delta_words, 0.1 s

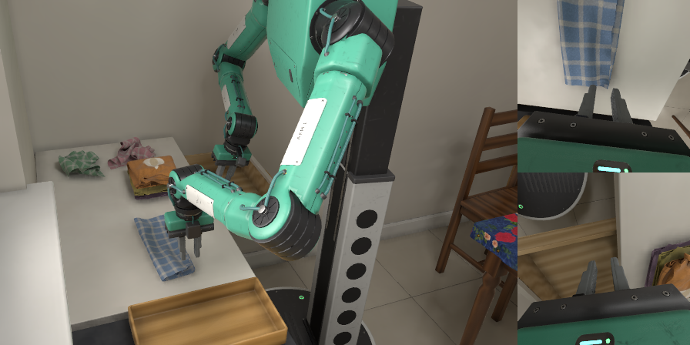R -62 796 1375, -25 96 14, -89 -18 -42, 24. L -121 795 993, 1 100 1, 93 -1 38, 25. Base. Camera 1633, 3 49 87, 100 -7 0

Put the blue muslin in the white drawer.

R left 26 up 11 near 37 tipnear 3 cw 1 tipright 3 close 2 L right 0 B500500500
